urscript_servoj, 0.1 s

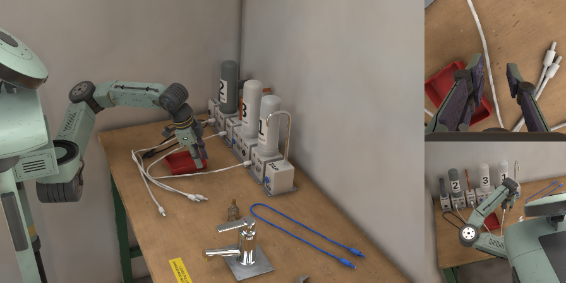R joints -71 104 66 122 -100 -90 -22, 667 38 96, 32 -3 -95, -52 -84 -15, 30. Torso joints 582. Base. Camera 202 -1207 949, 33 80 -51, 93 -38 1
servoj([-1.2429, 1.8147, 1.1574, 2.1290, -1.7497, -1.5681, -0.3811])
rq_move(191)
set_torso([0.582])
set_base([0.000, 0.000, 0.0000])

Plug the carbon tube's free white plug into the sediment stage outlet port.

servoj([-1.1435, 1.8167, 1.1716, 2.0718, -1.8780, -1.6140, -0.3385])
set_torso([0.580])
set_base([0.000, 0.000, 0.0001])
